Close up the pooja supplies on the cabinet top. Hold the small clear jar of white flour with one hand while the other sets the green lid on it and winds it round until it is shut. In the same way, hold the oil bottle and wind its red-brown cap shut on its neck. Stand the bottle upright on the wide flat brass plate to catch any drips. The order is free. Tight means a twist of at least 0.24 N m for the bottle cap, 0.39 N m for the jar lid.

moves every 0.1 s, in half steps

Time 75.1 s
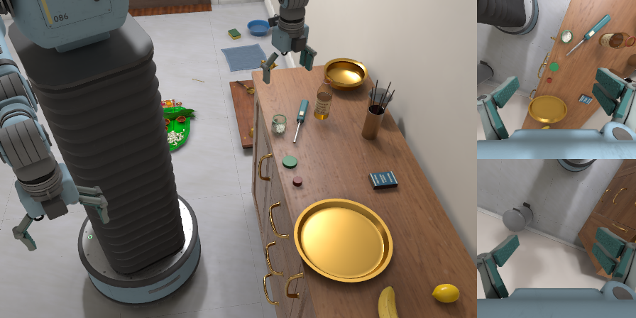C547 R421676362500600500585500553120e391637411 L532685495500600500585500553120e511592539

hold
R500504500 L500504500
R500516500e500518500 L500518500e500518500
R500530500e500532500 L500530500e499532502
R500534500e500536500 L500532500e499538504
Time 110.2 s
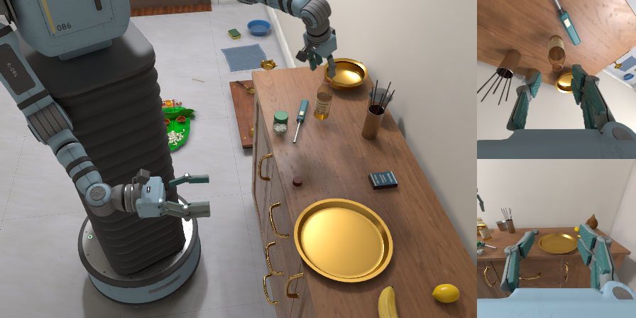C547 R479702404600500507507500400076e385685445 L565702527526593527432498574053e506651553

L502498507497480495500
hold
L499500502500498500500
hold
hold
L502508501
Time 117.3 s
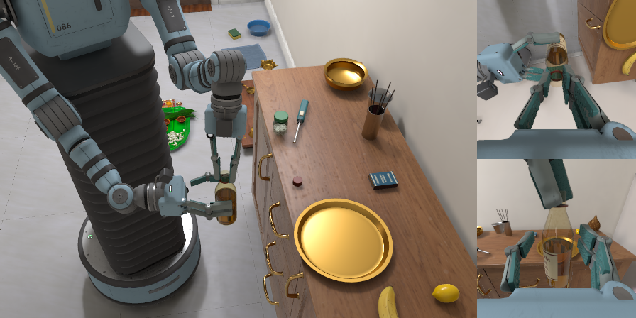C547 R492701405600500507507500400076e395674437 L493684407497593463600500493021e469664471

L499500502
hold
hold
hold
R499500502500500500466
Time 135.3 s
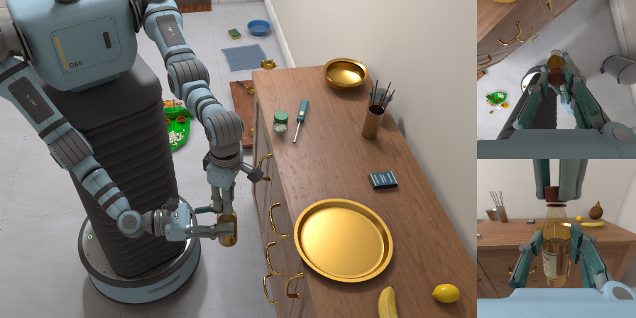C547 R492728405600500506506500400047e395701438 L493709405500600500459500409026e470662460

L499500502500502500526
hold
hold
hold
hold
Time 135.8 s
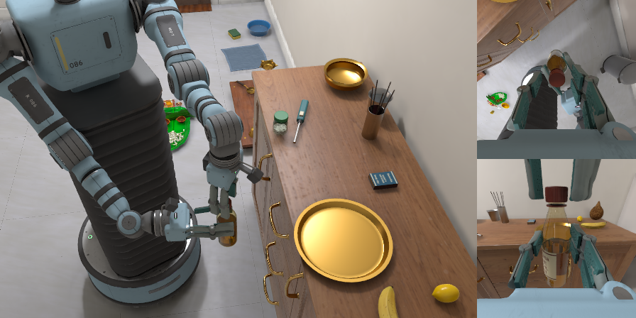C547 R492728405600500507507500400047e395701438 L493709405500600500458500409052e470663460

L500500500500496500500
L499502502500484500500
L499502502500460500500
L499502502500432500500
L500502500500414500500
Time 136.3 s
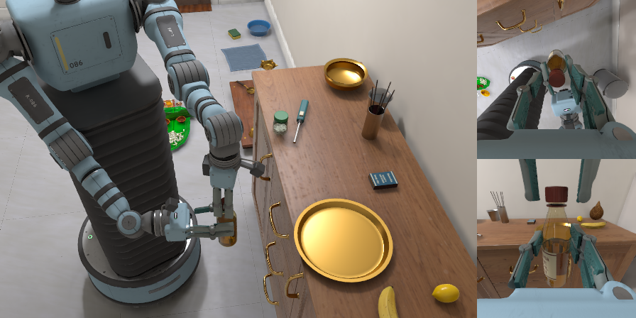C547 R492728405600500507507500400047e395701438 L493709405500600500492500400052e470663460

L500500500499404502500
L499500502495406509500
L500500503488414518500
L503500505477422531500
L505502507468432539500
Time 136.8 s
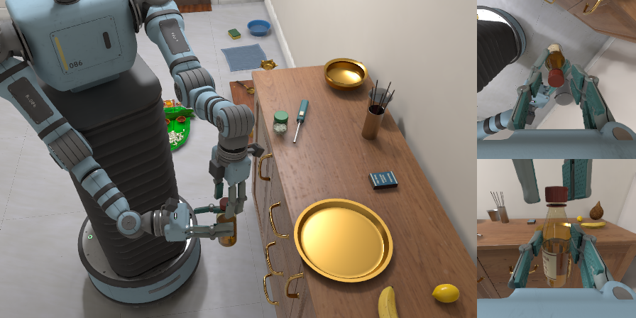C547 R492728405600500507507500400047e395701438 L493709405488598485564496423052e473671463

L505504509464438540500
L502504510467442537500
L499504507472442528500
L496504505476442519500
L495502503483444512500
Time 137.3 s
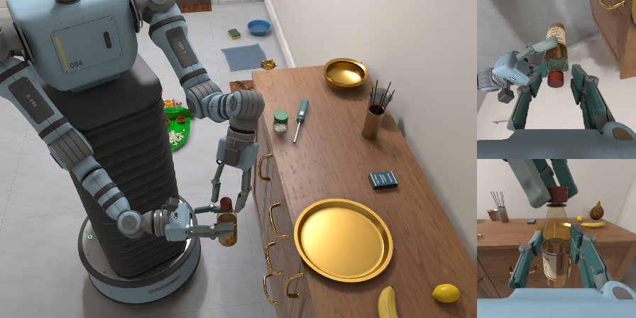C547 R492728405600500507507500400047e395701438 L494710407483585451595500468052e477692477

L493502502486448507500
L494502501490460502500
L497502500494476501470
L500502500498490499500
hold
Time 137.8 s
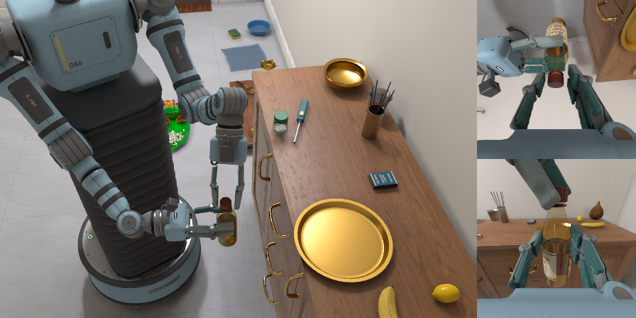C547 R492728405600500507507500400047e395701438 L493711408496582443600500493031e471701481

L500500500500500500500
hold
hold
L499498502500500500494
hold
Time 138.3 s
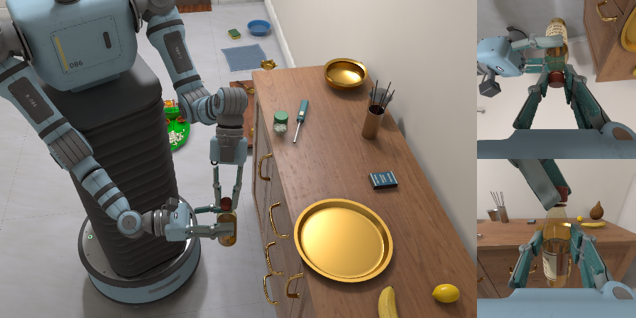C547 R492728405600500507507500400047e395701438 L493710408495582443600500493026e471701481

hold
L500500500
hold
hold
R500498500500500500529
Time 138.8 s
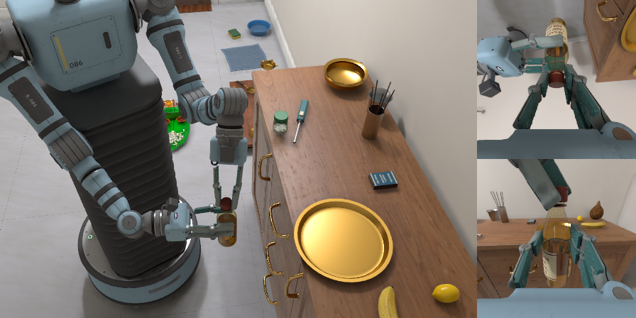C547 R492728405600500507507500400047e395701438 L493711407495582443600501493026e471701481

hold
hold
R499500502
hold
hold
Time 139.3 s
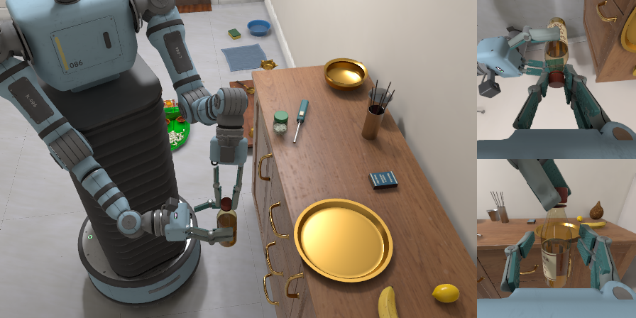C547 R492728405600500507507500400076e395701438 L493711407495582443600501493026e471701481

R497500500
R494500501
R487500500 L503498503
R478498498 L511496506500498500500
R470500499 L525492508500496500500
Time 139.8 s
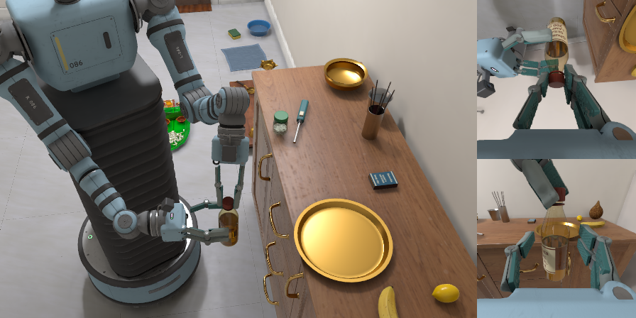C547 R489728405600501507507500400076e393704440 L494710408496582443600501493026e471700481

R464500499 L545486508498492499500
R460500498 L566482505498484499500
R464500499 L581476499500474500500
R472500500 L593472494501468498500
R482500500 L602468493500464497500
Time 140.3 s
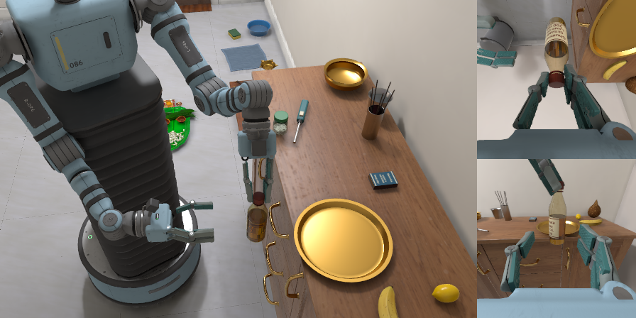C547 R480728404600501507507500400076e386711445 L514705408506582444599501512026e482693481

R490500500 L602468496498462496500
L602468501498460496500
L603472510500460497500
L604480518500460497500
L602488527500460497500
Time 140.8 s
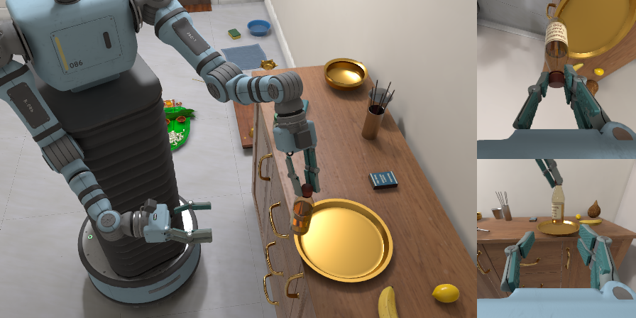C547 R479728404600500507507500400076e385711445 L541699409524582449590501544026e491680480

L597500536500458497500
L595512542500456497500
L579526539500460497500
L566534536500464497500
L544532526500476497500
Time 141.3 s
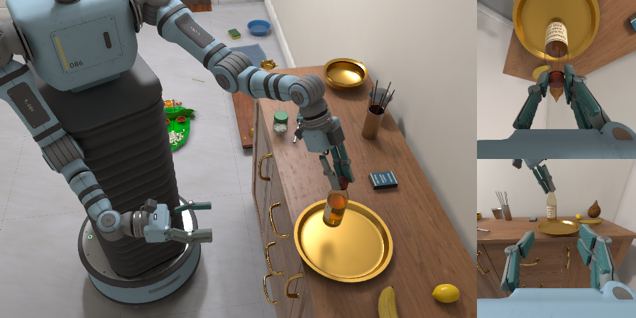C547 R479728404600500507507500400076e385711445 L562705419540582460570501571026e497674482

L527528517500484497500
L511518509
R497498500 L502510504
L499502502500498500500
L498500499
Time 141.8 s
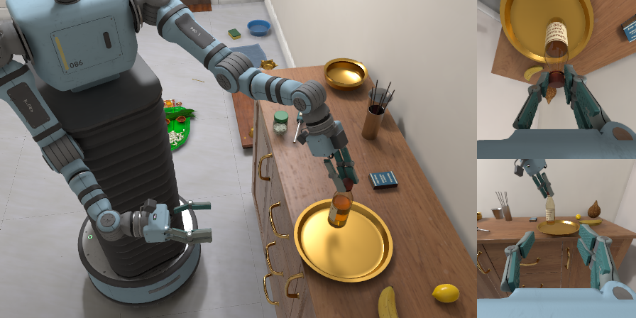C547 R479728404600500507507500400076e385711445 L564709420543582462566501575026e497675483

L498498499500500500500
hold
hold
L499500502
L499510502
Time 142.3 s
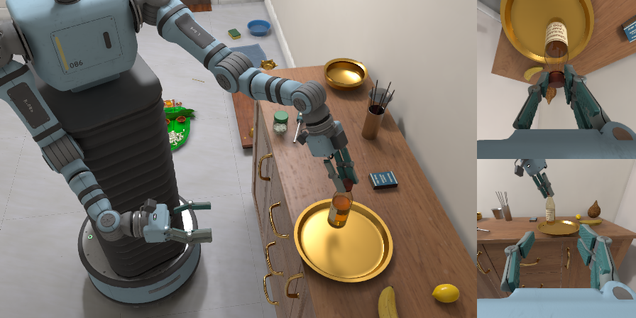C547 R479728404600500507507500400076e385711445 L564709420543582462566500575026e497674483

L500520500
L498528499
L497528500
L499520502
L500510500
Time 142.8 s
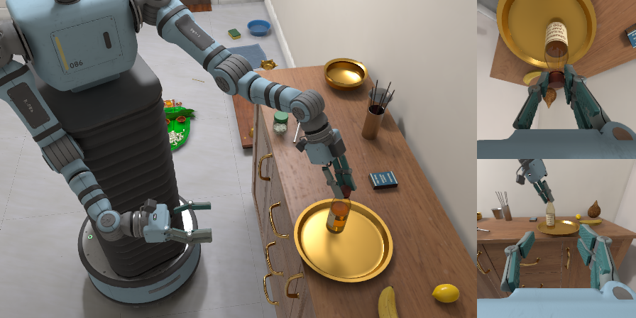C547 R479728404600500507507500400076e385711445 L564715420543582462566500575026e496677483

hold
L499502502
hold
hold
L500504500500500500528
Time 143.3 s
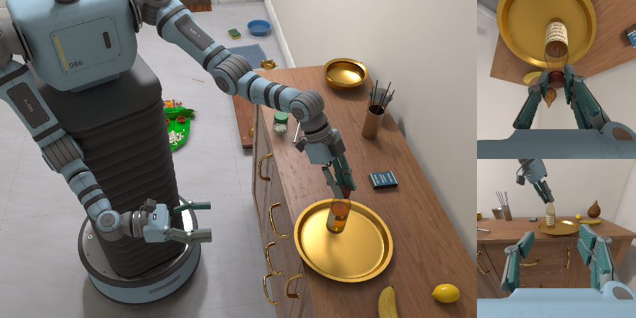C547 R479728404600500507507500400076e385711445 L564715420543582461566500575026e496677483

hold
hold
hold
L500498500
hold
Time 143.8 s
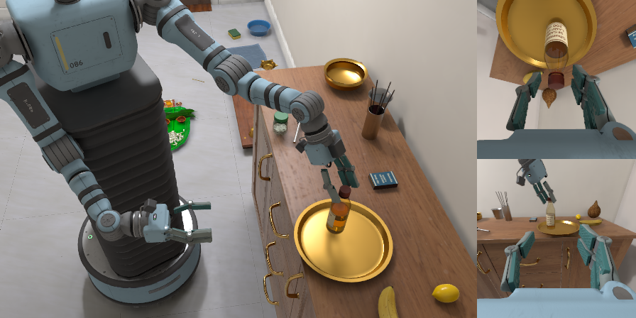C547 R479728404600500507507500400076e385711445 L564716420543582461566500575054e496677483

hold
hold
L497494503
L493488505
L487478510
